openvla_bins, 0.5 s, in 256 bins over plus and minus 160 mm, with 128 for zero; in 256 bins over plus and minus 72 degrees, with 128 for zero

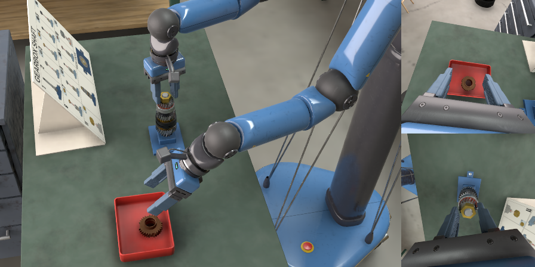R -93 -103 1452, -3 69 72, -88 33 -35, 41. L -107 141 1243, -68 57 46, -15 -72 68, 68. Base. Camera 1155, 3 -69 -72

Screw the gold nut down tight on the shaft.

130 117 117 127 127 129 191 128 128 128 128 128 128 185 128 128 128
